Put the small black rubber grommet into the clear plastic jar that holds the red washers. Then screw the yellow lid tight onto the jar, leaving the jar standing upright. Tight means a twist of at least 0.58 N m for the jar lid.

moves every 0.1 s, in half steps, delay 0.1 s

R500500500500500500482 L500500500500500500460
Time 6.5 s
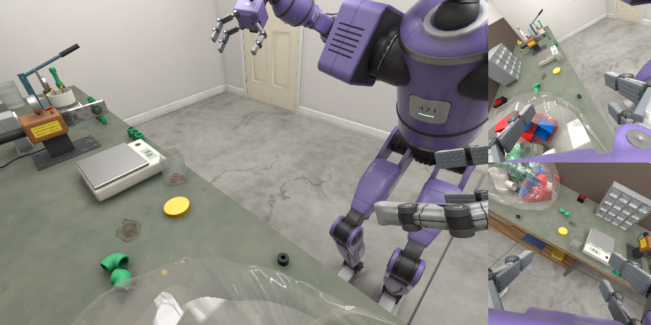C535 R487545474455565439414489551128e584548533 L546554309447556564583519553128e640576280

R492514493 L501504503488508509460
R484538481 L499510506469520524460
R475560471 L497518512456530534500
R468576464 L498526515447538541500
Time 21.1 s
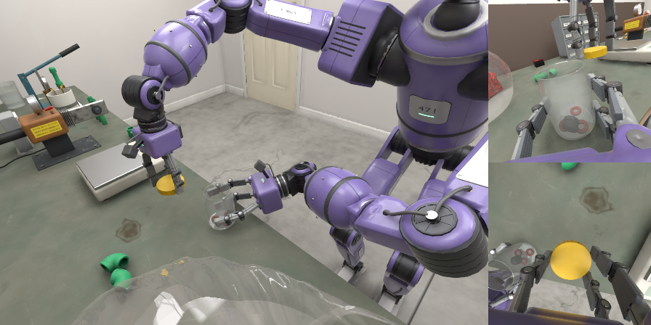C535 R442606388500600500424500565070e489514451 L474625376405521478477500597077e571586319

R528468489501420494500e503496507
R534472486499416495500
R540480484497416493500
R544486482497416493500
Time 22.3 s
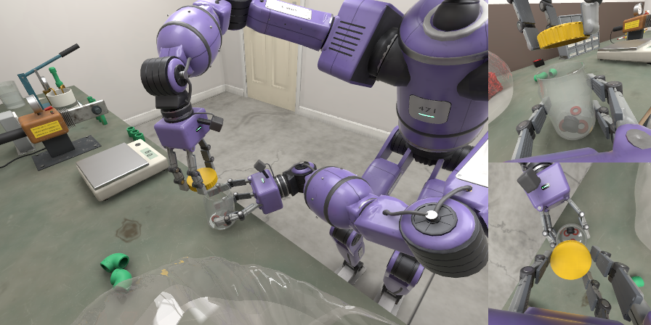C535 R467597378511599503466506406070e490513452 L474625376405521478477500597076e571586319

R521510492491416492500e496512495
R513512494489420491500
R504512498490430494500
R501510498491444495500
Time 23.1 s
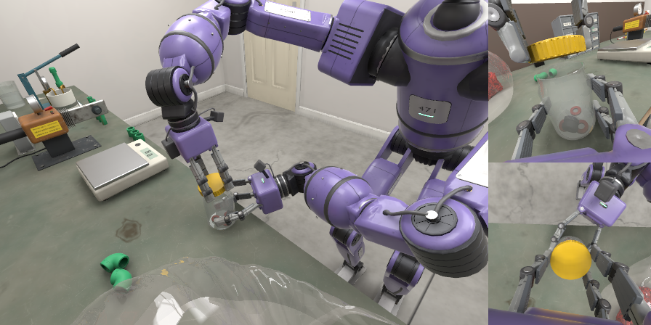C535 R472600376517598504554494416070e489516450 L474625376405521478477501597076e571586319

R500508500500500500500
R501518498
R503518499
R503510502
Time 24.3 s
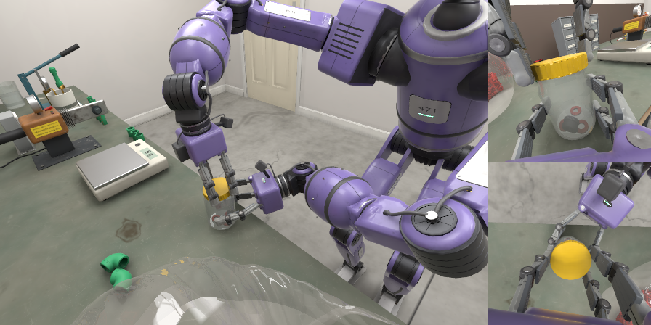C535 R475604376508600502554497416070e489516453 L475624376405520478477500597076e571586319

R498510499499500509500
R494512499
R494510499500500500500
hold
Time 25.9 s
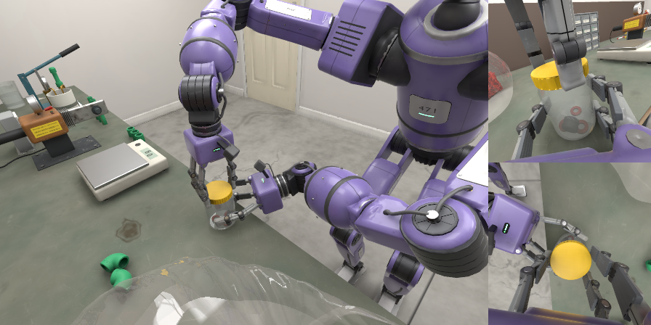C535 R475606377500600500409500458070e490514454 L474625376405521478477501597076e571586319

R500506500502604501500
R501506498503604499500e500498493
R500506500501604498500
R500506500501604498500
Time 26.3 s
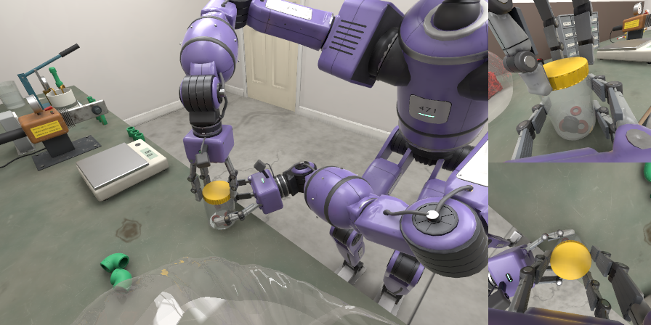C535 R475606376500600500406500535070e490513453 L474625376405521478477500597076e571586319

R500506500503604499500
R501506498501604498500e500498493
R500506500501602498500
R500508500501602498500
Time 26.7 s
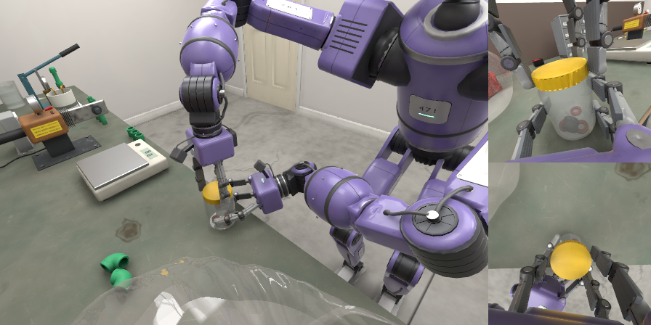C535 R475607376500600500450500587070e490512452 L474625376405521478477500597076e571586319

R498508499501604498500e499502495
R498506499501604498500
R499508502499604497500
R499508502498604499500
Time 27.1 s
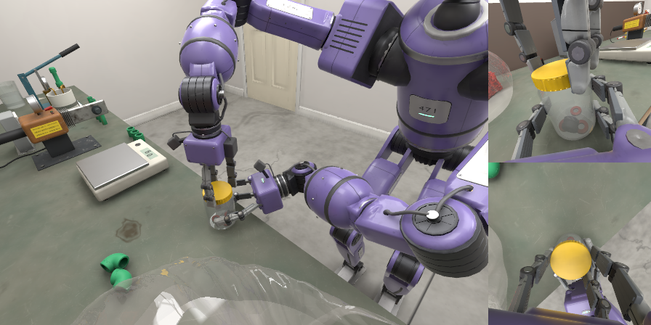C535 R475607375499600500536500593070e490511451 L474625376405521478477501597076e571586319

R500508500501596498500
R498508499499562497500
Re498506503
R500506500498512499500
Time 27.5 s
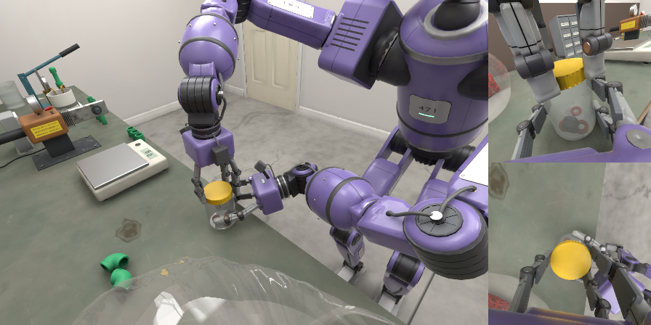C535 R475607376500600500583500556070e491509450 L474625376404521481480500598076e571585317

hold
hold
R498506499498508499522 L498500499500492500517
hold
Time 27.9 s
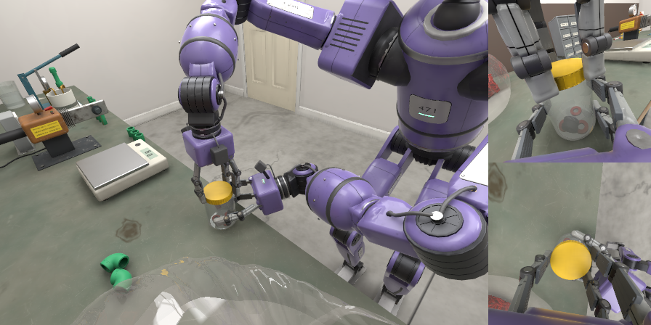C535 R475607376499600500584500555070e491510450 L474625376404521481480501598076e571585317

hold
hold
R500502500
hold
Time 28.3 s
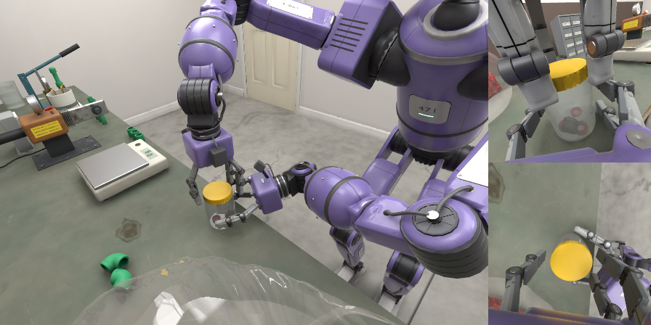C535 R474608375500600500585500552092e491510450 L474625376405521478478501598094e571586318

hold
hold
R502472501500500500513 L520496505500500500516
R505444503 L543490510
R509428505e507492527 L560480513
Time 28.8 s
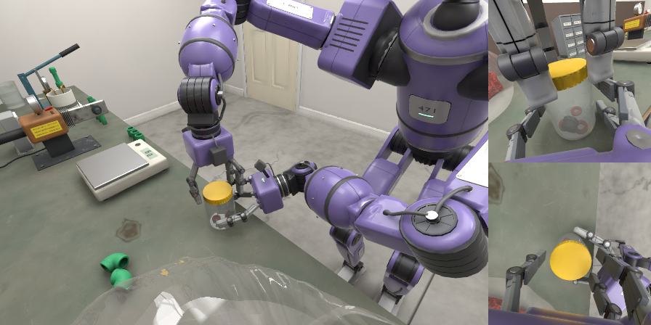C535 R475605376500600500586500552092e491509452 L476624376405521478477501597094e571586318

R509426505e505498526 L568474515
R507436504e504500521 L563472515
R505452503e502504513 L554472511
R503474502e500504504 L544474508
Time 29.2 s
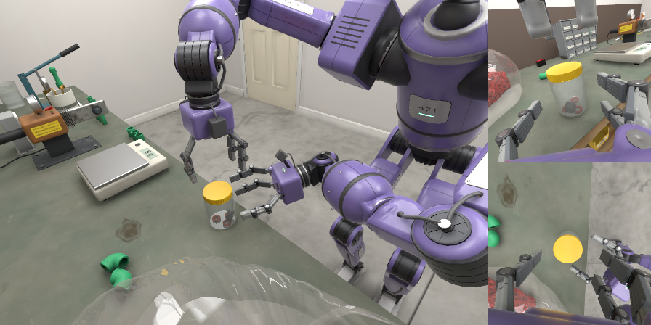C535 R476590377500600499586501552105e492508458 L490619380405521478478500597110e574587315

R500492500 L534480506
L519490504
hold
hold
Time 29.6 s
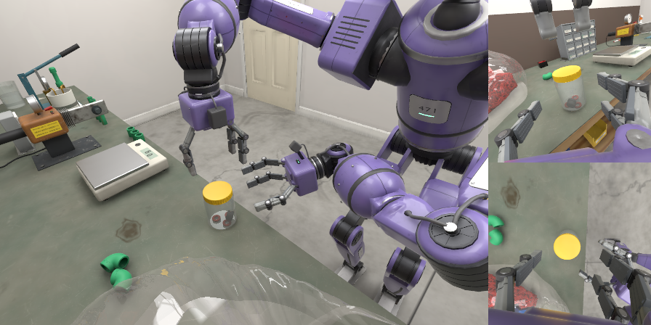C535 R477586377500600499586500552105e492509459 L497615381405521478477501597110e575587314

hold
hold
hold
hold
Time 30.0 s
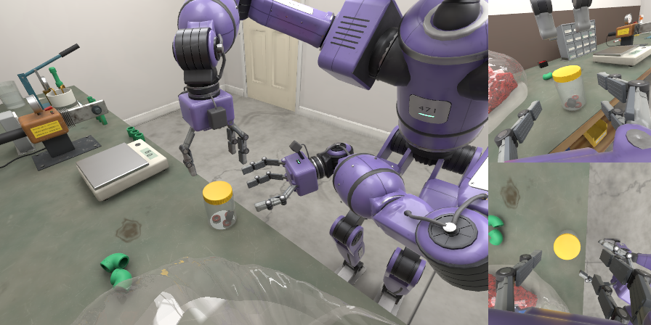C535 R477586377500600499586500552105e492509459 L497615381405521478477501597110e575587314

hold
hold
hold
hold
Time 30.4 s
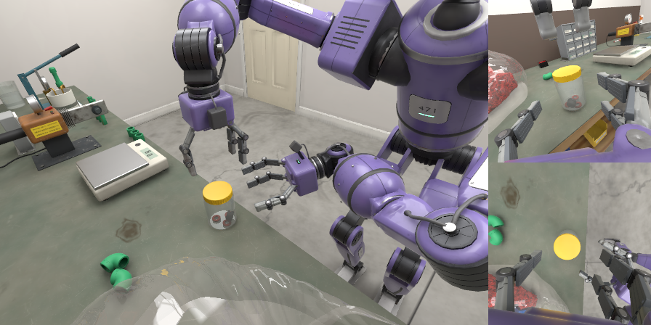C535 R477586377500600499586500552105e492509459 L497615381405521478477501597110e575587314

done
